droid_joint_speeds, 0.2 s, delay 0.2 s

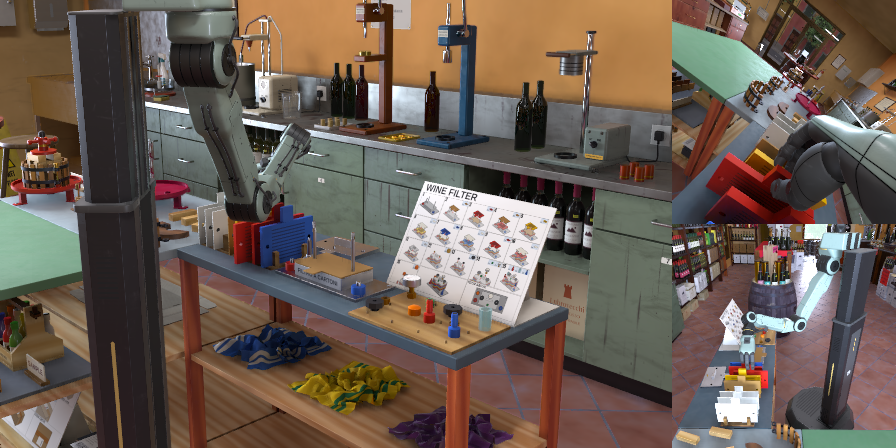R joints -72 25 88 37 -88 -53, 131 606 160, -8 9 -99, -67 73 12, 16, tips 19 38 149, 31 74 150, 8 74 149, -13 49 77. Torso joints 699. Base. Camera 353 -1784 763, 0 96 -27, 100 0 -1

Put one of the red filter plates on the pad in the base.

[0.00, 0.00, 0.00, 0.00, 0.00, 0.00, 0.85, 0.000, 0.000, 0.000, 0.000, 0.000, 0.000, 0.005, -0.004, 0.000, 0.000, 0.000, 0.000, 0.000, 0.000, 0.000, 0.00]
